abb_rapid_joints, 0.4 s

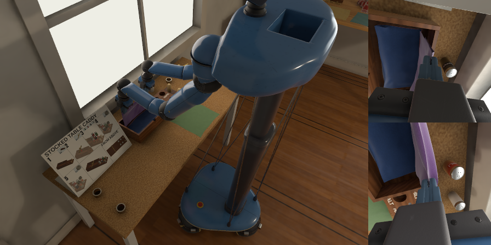R joints -19 34 56 -3 -80 -71, 647 -36 919, 19 1 -98, 98 1 19, 2. L joints -5 28 67 -1 -83 95, 647 167 920, 20 0 -98, 98 0 20, 2. Torso joints 786. Base. Camera -267 911 2050, 37 -57 -74, -83 -55 1
T_ROB_R: MoveAbsJ [-18.7,34.3,56.5,-3.3,-80.1,-71.3], vmax, fine, tool0;
T_ROB_R: g_MoveTo 2.2;
T_ROB_L: MoveAbsJ [-5.4,28.4,66.5,-1.2,-83.5,95.5], vmax, fine, tool0;
T_ROB_L: g_MoveTo 1.8;
Set_torso [785.8];
Set_base [0.0,0.0,0.0];

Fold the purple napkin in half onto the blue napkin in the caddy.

T_ROB_R: MoveAbsJ [-18.3,39.2,45.5,-3.7,-73.5,-71.4], vmax, fine, tool0;
T_ROB_R: g_MoveTo 0.0;
T_ROB_L: MoveAbsJ [-5.2,32.4,57.6,-1.3,-78.0,95.4], vmax, fine, tool0;
T_ROB_L: g_MoveTo 0.0;
Set_base [0.0,0.1,0.0];
